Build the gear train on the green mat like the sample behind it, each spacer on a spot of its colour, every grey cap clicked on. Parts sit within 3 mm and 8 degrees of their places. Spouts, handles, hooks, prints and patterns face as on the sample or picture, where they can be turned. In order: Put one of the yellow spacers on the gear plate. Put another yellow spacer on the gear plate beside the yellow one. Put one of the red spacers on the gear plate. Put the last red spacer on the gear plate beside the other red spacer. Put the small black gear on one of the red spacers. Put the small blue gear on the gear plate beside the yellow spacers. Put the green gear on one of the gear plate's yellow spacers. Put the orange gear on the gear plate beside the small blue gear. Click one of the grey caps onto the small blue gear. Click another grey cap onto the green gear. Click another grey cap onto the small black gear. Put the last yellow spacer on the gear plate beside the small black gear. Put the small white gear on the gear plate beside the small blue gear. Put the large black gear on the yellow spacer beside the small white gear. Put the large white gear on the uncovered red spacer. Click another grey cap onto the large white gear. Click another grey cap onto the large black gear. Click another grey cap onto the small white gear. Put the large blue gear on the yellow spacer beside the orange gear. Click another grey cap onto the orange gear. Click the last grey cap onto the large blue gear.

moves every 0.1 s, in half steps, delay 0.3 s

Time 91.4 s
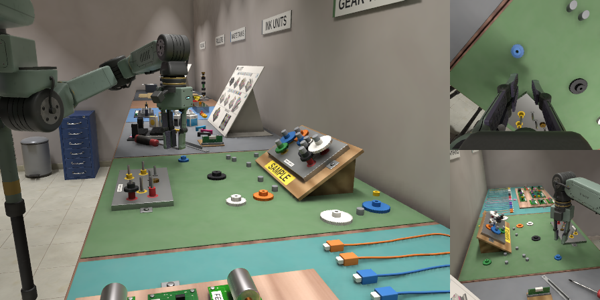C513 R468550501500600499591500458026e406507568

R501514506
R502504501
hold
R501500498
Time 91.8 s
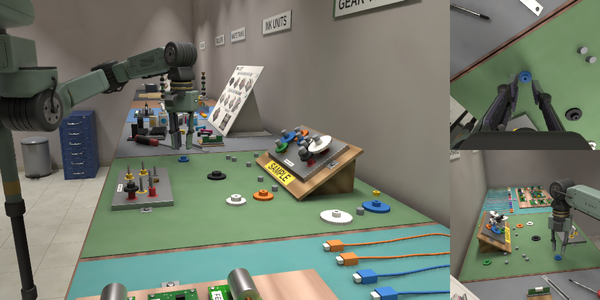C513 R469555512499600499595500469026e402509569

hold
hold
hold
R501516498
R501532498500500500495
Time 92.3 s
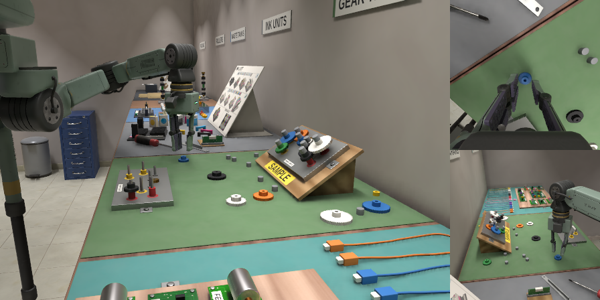C513 R470555511500600500595500469026e402509569

R500534497
R498526499
R500512500
hold
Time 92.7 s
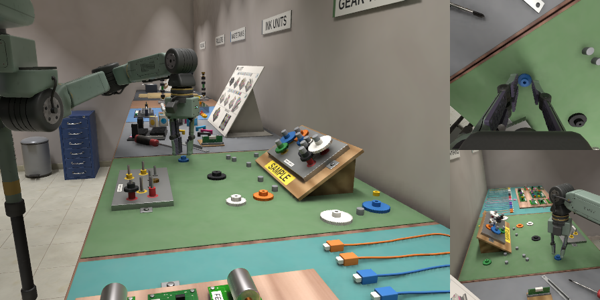C513 R470560511500600500595500469021e402511570

hold
R500500500500500500479
hold
hold
hold
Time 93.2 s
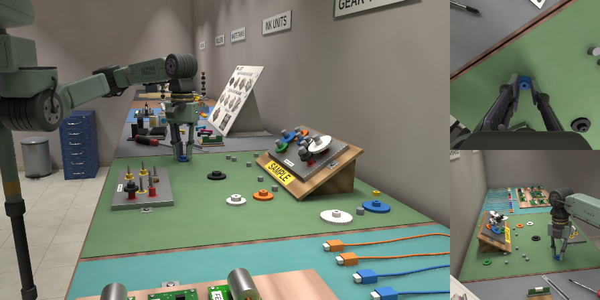C513 R470561511500600500595500469021e402512570

hold
hold
hold
hold
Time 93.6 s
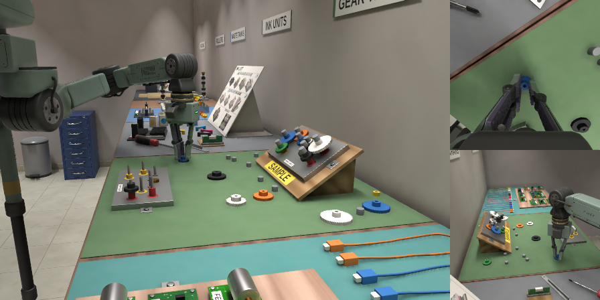C513 R470561511500600500595500469013e402512570

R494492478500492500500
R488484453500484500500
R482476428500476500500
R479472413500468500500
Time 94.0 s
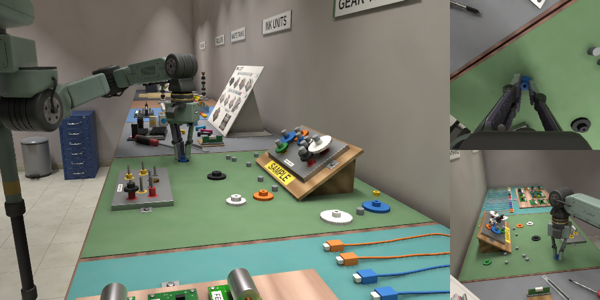C513 R470561511499600500595500469013e403512570

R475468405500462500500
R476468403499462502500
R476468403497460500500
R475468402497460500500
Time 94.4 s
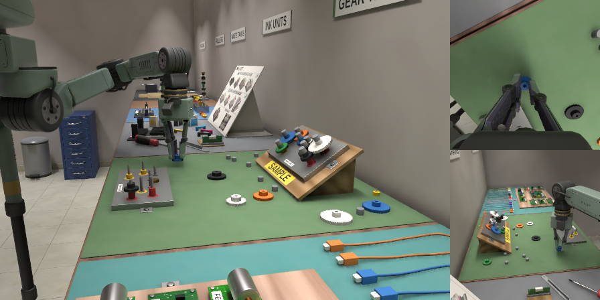C513 R466556495500600501599500489014e411503565

R475468402498460499500e564468451
R477472406499464502500e575496452
R479486416499470502500e574506451
R485500435499476502500e553498458
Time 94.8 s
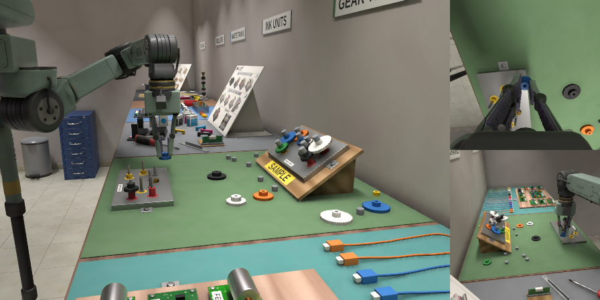C513 R460549475500600500598500517013e423492555

R492510461
R498514486
R500512500
hold
